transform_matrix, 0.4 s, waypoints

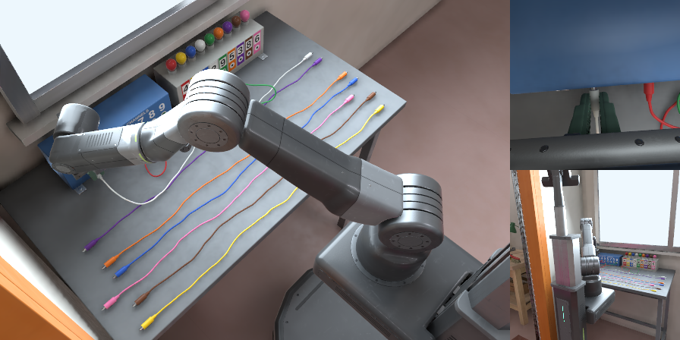R 690 342 848, 17 0 -98, 0 -100 0, 10. Base. Camera -32 518 1847, 38 -38 -84, -71 -71 0
matrix: 0.985 0.004 0.173 0.690 0.005 -1.000 -0.003 0.342 0.173 0.004 -0.985 0.848; gripper: 0.010
base: 0.000 0.000 0.000

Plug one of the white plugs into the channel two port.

matrix: 0.985 0.005 0.174 0.703 0.006 -1.000 -0.002 0.342 0.174 0.003 -0.985 0.848; gripper: 0.000
